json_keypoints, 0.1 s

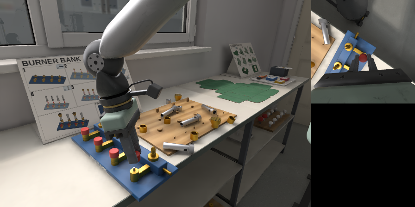R 561 -203 88, -21 12 -97, 50 86 0, 24. Base. Camera 655 156 358, -35 -86 -36, -93 37 1
{"arm": {"points": [586.5, -217.6, 204.9, 550.3, -222.3, 88.5, 572.6, -183.8, 88.5]}, "base": [0.0, 0.0, 0.000]}

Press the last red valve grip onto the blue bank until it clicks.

{"arm": {"points": [588.5, -217.3, 190.7, 559.0, -211.8, 74.1, 569.4, -193.9, 74.1]}}
